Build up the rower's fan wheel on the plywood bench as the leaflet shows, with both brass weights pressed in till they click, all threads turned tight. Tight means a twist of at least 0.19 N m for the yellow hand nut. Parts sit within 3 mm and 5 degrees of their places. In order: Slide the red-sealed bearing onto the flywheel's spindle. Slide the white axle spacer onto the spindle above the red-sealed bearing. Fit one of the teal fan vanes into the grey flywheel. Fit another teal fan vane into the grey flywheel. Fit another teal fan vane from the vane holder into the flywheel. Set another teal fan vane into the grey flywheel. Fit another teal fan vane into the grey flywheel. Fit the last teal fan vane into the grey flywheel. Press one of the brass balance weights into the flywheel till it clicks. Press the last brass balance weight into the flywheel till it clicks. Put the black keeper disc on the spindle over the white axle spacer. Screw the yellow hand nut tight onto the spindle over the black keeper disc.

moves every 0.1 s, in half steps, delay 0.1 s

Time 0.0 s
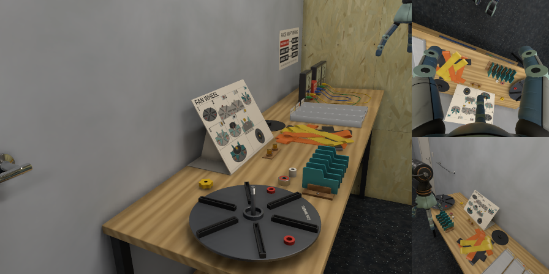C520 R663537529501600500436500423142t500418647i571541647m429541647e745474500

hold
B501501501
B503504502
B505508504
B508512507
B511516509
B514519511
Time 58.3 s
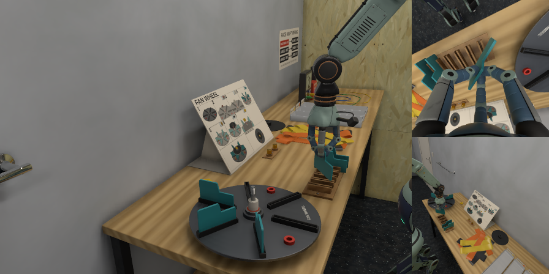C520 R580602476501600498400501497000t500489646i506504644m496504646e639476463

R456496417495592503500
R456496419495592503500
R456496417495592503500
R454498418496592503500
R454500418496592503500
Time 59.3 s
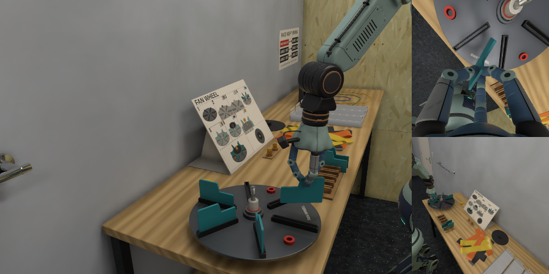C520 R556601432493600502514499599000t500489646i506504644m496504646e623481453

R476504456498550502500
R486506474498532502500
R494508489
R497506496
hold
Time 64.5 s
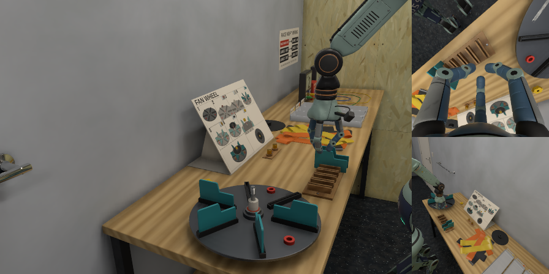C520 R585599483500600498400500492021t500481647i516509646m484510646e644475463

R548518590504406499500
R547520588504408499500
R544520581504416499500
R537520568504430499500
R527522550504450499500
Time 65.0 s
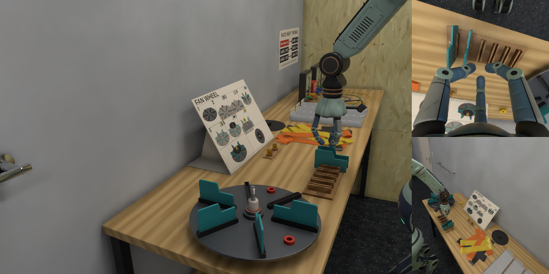C520 R596603504500600499432499427021t500481647i516509646m484510646e642476466

R515522532502468500500
R505522515502484500500
R501520504
R500512500
R500504500
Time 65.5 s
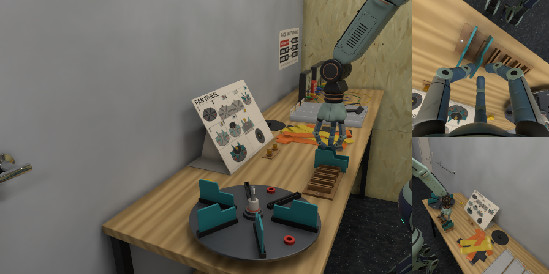C520 R599609509500600500449500414021t500481647i516509646m484510646e638478470

hold
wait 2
R500510500500502500500
R502522500500504500500t500501500m500499500
R500528500t500504498i495497498m504497498
R500528498t500505500i496498500m503498500
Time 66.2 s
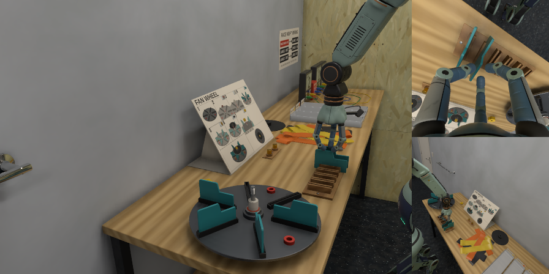C520 R599611509500600500447500415021t500482647i516509646m484510646e636478472

R500524500
R500518500t500503501i498499501m502499501
R500510500t500504501i497498501m503498501
Rt500505500i496498500m503498500
Rt500501500i496497500m504497500
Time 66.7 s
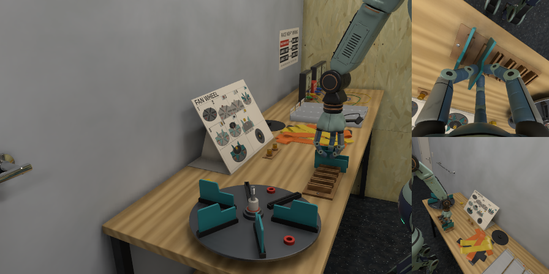C520 R599617509500600500447500415011t500487647i512507647m488507647e632480476

Ri500499499m505497499
hold
Rm505496499
R500498500t500501499m505497500
R500494500m505496499
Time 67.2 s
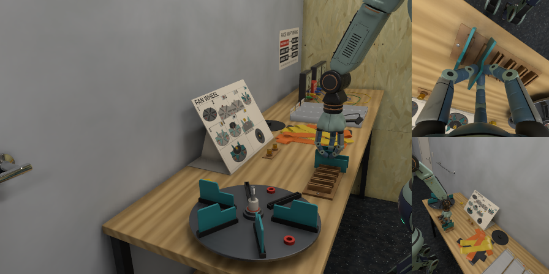C520 R599617509500600500447500415008t500487647i511506646m492506647e632480476

R500488500t500511495i489494494m511492492
R500480500t500521489i478487485m521486482
R500474500t500527483i471484477m528483473
R500472500i474485478m527483475
R500470498
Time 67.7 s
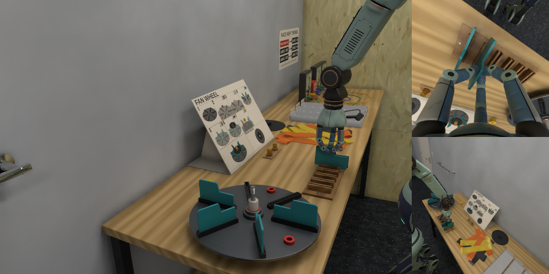C520 R599613509500600500447500415000t500489646i507504644m496504646e635479473

R491472494500504498500m526482475
R477476487500510498500t500524485
R454480475498518498500
R434482461498526498500
R418486452498532498500
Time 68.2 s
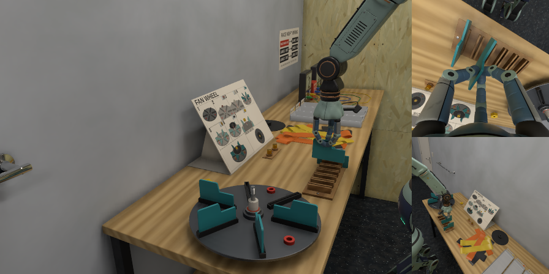C520 R594606506501600500441500420000t500490646i506505644m496505646e638477469

R407488446498536498500
R403488445496538499500
R402490443496540501500
R404494443496540501500
R404494443494540501500
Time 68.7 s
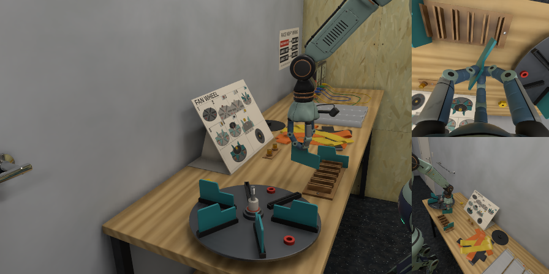C520 R569602492503600498417501444000t500490646i506504644m496504646e628481469

R403496445494538501500
R403498445496538501500
R405500444496540501500
R406500444494538501500
R414502449494534501500
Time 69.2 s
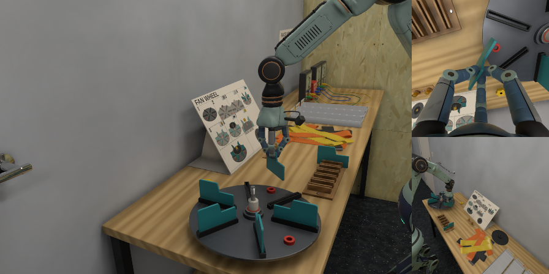C520 R540601475502600494402501482000t500490646i506504644m496504646e608490467

R426504458496530501500
R447506470496522503500
R468506482498512502500
R486506493498506502500
R496506499t500525484m526483476
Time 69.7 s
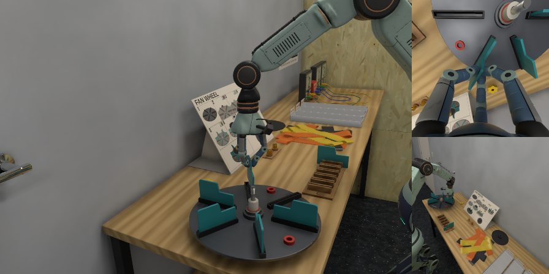C520 R525602467501600492400501503000t500490646i506504644m496504646e600496465

hold
hold
R500500500
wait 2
R498512500500502498500
R498522500497502496500
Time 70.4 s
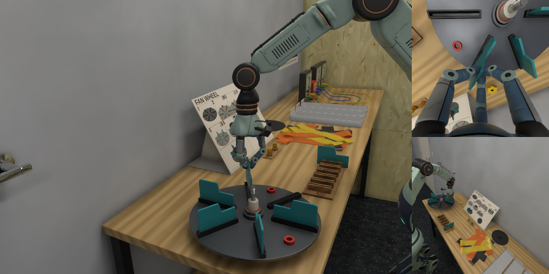C520 R524603466500600491400500504000t500490646i506505644m496505646e599497465

R498522502497502496500
R498516502
R501510504
R501506506
R501502506502500500500
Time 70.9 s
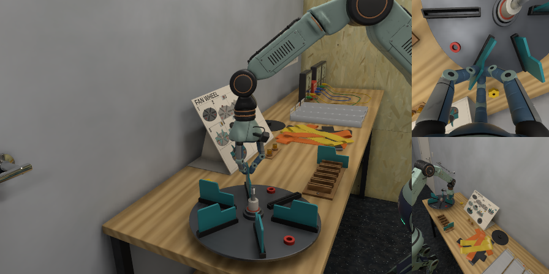C520 R524608467502599490400502505000t500490646i506505644m496505646e597499466

R501502504m526482475
R500502498506500501500
R499504494510500500500
R500506492510500500500
R500508492510500500500
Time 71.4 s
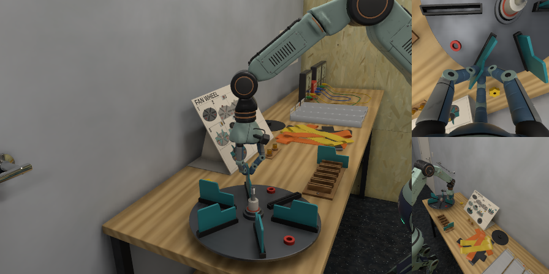C520 R524609467502600495400502505000t500490646i506505644m496505646e597499464

R499508494
R499508496
hold
hold
Rt500519489i480488485m521486483
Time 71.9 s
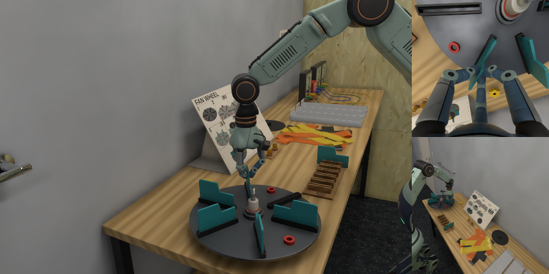C520 R524611466502600499400502505000t500490646i506505644m496505646e596500463

R500500500t500507497i493495496m508495495
R500498500t500499500i501500500m499500500
R500496500t500497500i503502500m497501500
R500488500t500496499i504502499m496502499
R500476500t500494499i505502501m492504500
R500464500t500494500i505502502m491503501
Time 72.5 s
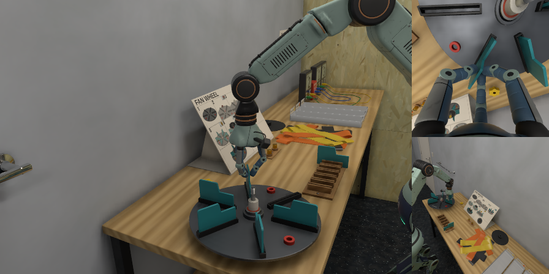C520 R524608466502600499400502505008t500485646i509507644m493507646e597499463

R502460500t500497500i505502502
R511462506500496500500
R521468514500492500500
R543474528500484500500m499500500
R562482540500476500500
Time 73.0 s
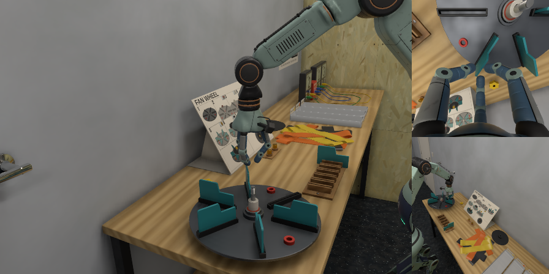C520 R527599468501600499400501500020t500481646i515509646m485509647e602494464

R578486551502470500500i501500501
R588490557502466500500
R590496561502466498500i501500500
R590500561502466498500
R590504561502466500500
